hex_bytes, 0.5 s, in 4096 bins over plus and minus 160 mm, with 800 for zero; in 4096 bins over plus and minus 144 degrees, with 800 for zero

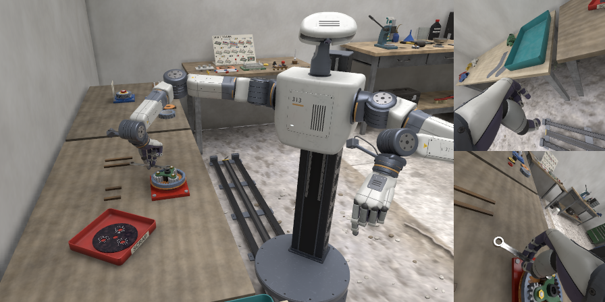R -308 632 1192, 3 100 3, 26 -4 97, 8, tips 15 33 125, 24 56 125, 7 56 124, -10 43 56, -22 42 51. L 335 542 693, 0 100 0, 66 0 76, 32, tips 15 -14 124, 15 -79 126, 6 -43 74, -9 -40 66, -21 -39 60. Base. Camera 705, 0 44 90, 100 1 0

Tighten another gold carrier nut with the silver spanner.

7EE8A48048037FD87AFFF800800800800800800800800800800800800800800800800800800800800800AA6800800800800800800800800800800800800800800800800800800
